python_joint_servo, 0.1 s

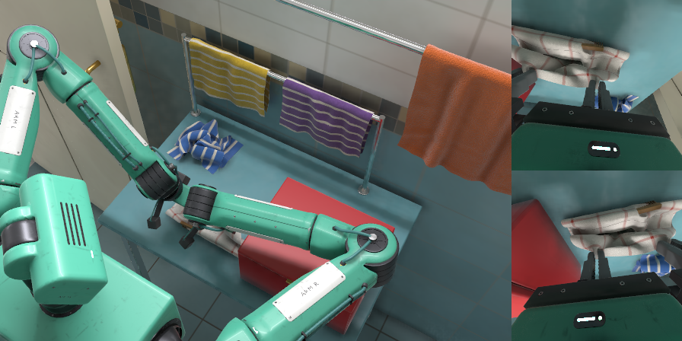R joints 88 23 -98 125 -120 89 -77, 474 -26 88, 40 1 -92, -1 100 0, 7. L joints 116 25 -128 131 65 -62 113, 473 99 88, 40 0 -92, -1 100 0, 7. Torso joints 560. Base. Camera -87 -480 1328, 48 31 -82, 53 -85 -1
right.servo_j([1.528, 0.408, -1.711, 2.182, -2.101, 1.553, -1.340])
right.gripper.move(0.007)
left.servo_j([2.022, 0.430, -2.234, 2.288, 1.140, -1.076, 1.966])
left.gripper.move(0.007)
torso.move(0.560)
base.move(0.000, 0.000, 0.000)

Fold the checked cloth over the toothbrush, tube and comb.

right.servo_j([1.525, 0.385, -1.751, 2.248, -2.214, 1.601, -1.249])
left.servo_j([2.010, 0.403, -2.250, 2.361, 0.988, -1.148, 2.118])
left.gripper.move(0.006)
